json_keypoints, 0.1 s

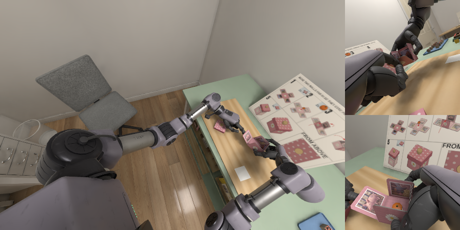R 652 -67 86, -3 66 -75, 100 0 -4, 36, tips 15 12 116, 24 81 118, 5 45 62, -12 42 56, -28 39 51. L 634 63 48, 5 -60 -80, -34 74 -58, 0, tips 32 -78 94, 26 -110 121, 5 -40 64, -11 -37 59, -27 -36 54. Base. Camera 198 55 680, 28 41 -87, 82 -57 0
{"right": {"points": [656.2, -147.3, 175.4, 624.7, -67.6, 86.9, 680.3, -67.4, 84.7], "thumb": [14.9, 12.4, 115.5], "index": [23.8, 80.9, 118.3], "middle": [5.0, 45.2, 62.5], "ring": [-11.7, 42.2, 55.9], "little": [-27.6, 39.4, 51.2]}, "left": {"points": [628.0, 134.5, 143.6, 630.7, 70.1, 41.9, 637.6, 55.3, 53.4], "thumb": [32.4, -77.7, 94.3], "index": [26.5, -110.1, 121.3], "middle": [5.0, -40.3, 64.3], "ring": [-11.2, -37.2, 58.8], "little": [-26.8, -36.1, 54.4]}, "base": [0.0, 0.0, 0.000]}

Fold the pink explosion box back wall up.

{"right": {"points": [656.0, -147.2, 147.4, 632.3, -67.6, 58.5, 672.7, -67.5, 57.1], "thumb": [15.9, 20.5, 114.3], "index": [23.7, 72.7, 116.9], "middle": [5.0, 45.2, 63.1], "ring": [-11.5, 41.4, 56.4], "little": [-27.3, 39.5, 51.1]}, "left": {"points": [629.1, 119.6, 144.7, 631.3, 68.2, 35.8, 638.4, 52.2, 45.3], "index": [26.5, -111.2, 120.7], "middle": [5.0, -39.5, 64.9], "ring": [-10.7, -37.6, 59.1]}}
